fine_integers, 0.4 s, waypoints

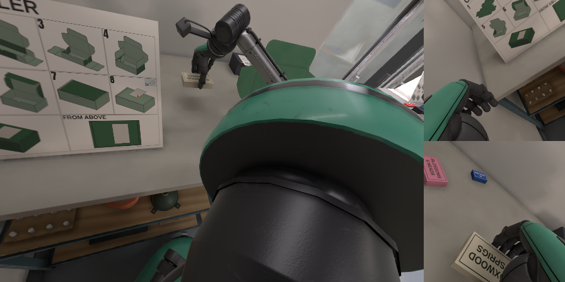R 383 -533 888, 1 -2 -100, 73 -69 2, 49, tips 16 14 124, 21 79 125, 4 78 125, -12 78 122, -28 90 109. L 439 219 966, -2 2 -100, -77 64 2, 62, tips 15 -8 124, 21 -86 125, 4 -85 125, -13 -86 121, -27 -88 109. Base. Head -62 42. Camera 155 -74 1166, 15 -66 -74, -85 -47 24
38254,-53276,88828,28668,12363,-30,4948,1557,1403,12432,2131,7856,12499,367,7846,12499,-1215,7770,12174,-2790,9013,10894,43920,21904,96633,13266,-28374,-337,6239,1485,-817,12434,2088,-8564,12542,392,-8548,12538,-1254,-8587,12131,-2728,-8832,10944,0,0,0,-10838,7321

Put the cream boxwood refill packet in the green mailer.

28106,-49215,92285,26529,18609,-1260,3516,1489,3204,12136,2112,7007,12390,379,7326,12400,-1174,7392,12114,-2782,9026,10901,43950,21904,96618,13277,-28373,-305,6251,1501,-774,12422,2089,-8500,12552,394,-8497,12540,-1252,-8532,12128,-2730,-8789,10943,6,25,6,-10830,7325
